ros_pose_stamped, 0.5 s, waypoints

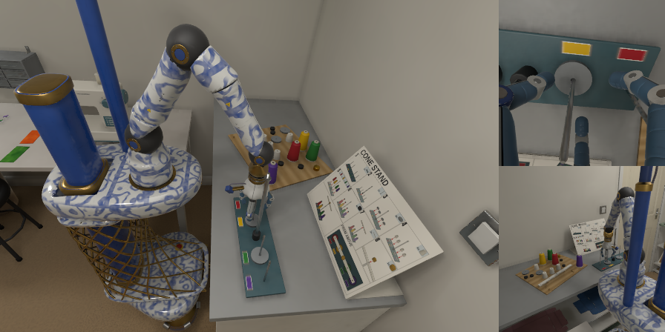R 417 -122 921, 1 0 -100, 36 93 1, 70, tips 0 -43 146, 37 21 146, -37 21 146. Base. Camera 286 -667 1603, 13 74 -66, 99 -10 9
pose: {position: {x: 0.4168, y: -0.1225, z: 0.9207}, orientation: {x: 0.183, y: 0.983, z: 0.003, w: 0.003}}
gripper: {position: 0.0696}
thumb: {thumb_x: 0.0000, thumb_y: -0.0428, thumb_z: 0.1464}
index: {index_x: 0.0372, index_y: 0.0214, index_z: 0.1463}
middle: {middle_x: -0.0370, middle_y: 0.0212, middle_z: 0.1460}
base: {forward: 0.0000, left: 0.0000, turn_left: 0.000}

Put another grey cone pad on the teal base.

pose: {position: {x: 0.4058, y: 0.0144, z: 0.9679}, orientation: {x: 0.202, y: 0.979, z: 0.004, w: 0.003}}
gripper: {position: 0.0699}
thumb: {thumb_x: 0.0000, thumb_y: -0.0431, thumb_z: 0.1464}
index: {index_x: 0.0369, index_y: 0.0210, index_z: 0.1463}
middle: {middle_x: -0.0373, middle_y: 0.0214, middle_z: 0.1461}
base: {forward: 0.0001, left: 0.0000, turn_left: 0.000}
